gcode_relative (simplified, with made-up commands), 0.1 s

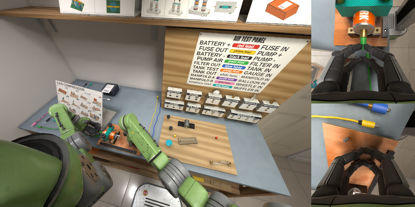R 366 221 32, 1 1 -100, -97 -23 -2, 0, tips 19 -3 145, 18 7 145, -18 4 145, -18 -5 145. L 366 501 51, 7 -52 -85, -100 0 -9, 2, tips 18 8 146, 18 -10 146, -18 -5 145, -18 5 145. Base. Camera 104 21 748, 66 15 -74, 23 -97 0

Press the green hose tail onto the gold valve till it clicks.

T2 G91 G1 X0.3 Y1.3 Z0.3 A0.0 B0.0 C0.0 S0.0
